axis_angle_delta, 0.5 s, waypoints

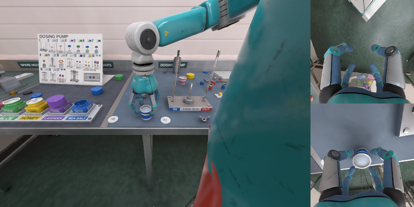R 332 -301 46, 0 0 -100, -94 34 0, 56, tips 0 -35 123, 34 0 123, 0 34 124, -34 0 123. L 334 218 137, 1 0 -100, -100 1 -1, 59, tips 0 36 123, 36 0 123, 0 -36 123, -36 0 123. Base. Head -54 34. Camera 128 -72 273, 48 -67 -57, -81 -58 0

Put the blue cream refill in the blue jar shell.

right position: 0.0 0.0 -0.4; rotation: 0.01 -0.29 -0.96 0.2; gripper: 4.9; thumb: 0.0 0.5 0.0; index: -0.5 0.0 0.0; middle: 0.0 -0.5 0.0; ring: 0.4 0.0 0.0
left position: 0.0 0.0 0.0; gripper: 6.0; thumb: 0.0 0.0 0.0; index: 0.0 0.0 0.0; middle: 0.0 0.0 0.0; ring: 0.0 0.0 0.0
base: 0.0 0.0 0.0
